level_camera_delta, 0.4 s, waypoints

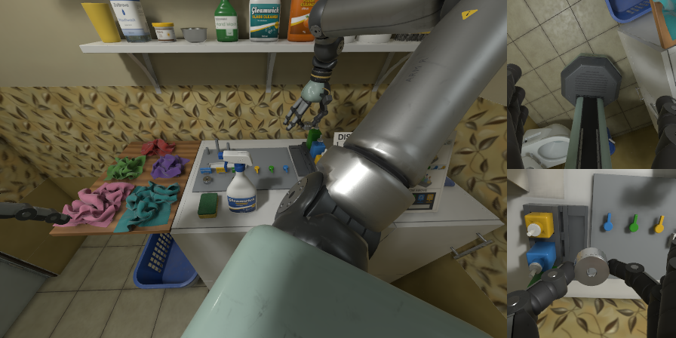R 203 299 578, -2 100 0, -98 -2 -17, 28, tips 0 -24 144, 23 83 143, 0 22 146, -23 79 145. L -391 275 102, 0 100 0, 49 0 87, 126, tips 0 76 145, 23 -74 147, 0 -74 147, -23 -74 147. Base. Head -61 42. Camera 1407, 0 68 74, 100 0 0

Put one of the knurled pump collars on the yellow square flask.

R531506511500534500485t500516495i500505496m500476491r500500500 L500500500500500500500 B500500500
